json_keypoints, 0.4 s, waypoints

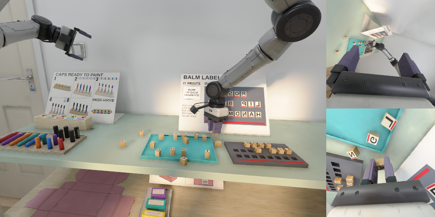R 338 -247 851, 0 0 -100, 70 71 0, 19. L 224 327 1194, 62 -66 -42, 27 -32 91, 94. Base. Camera -434 -331 1151, 89 38 -27, 39 -92 0
{"right": {"points": [337.7, -246.3, 970.7, 324.3, -260.3, 850.7, 351.5, -232.7, 850.7]}, "left": {"points": [149.4, 407.0, 1244.9, 239.0, 309.0, 1246.0, 208.3, 346.0, 1142.6]}, "base": [0.0, 0.0, 0.000]}

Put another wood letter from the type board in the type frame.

{"right": {"points": [305.5, -303.4, 991.8, 293.5, -312.1, 871.8, 318.1, -295.3, 871.8]}, "left": {"points": [149.3, 406.9, 1244.8, 239.0, 308.9, 1245.9, 208.2, 346.0, 1142.6]}, "base": [-0.2, 0.1, 0.000]}
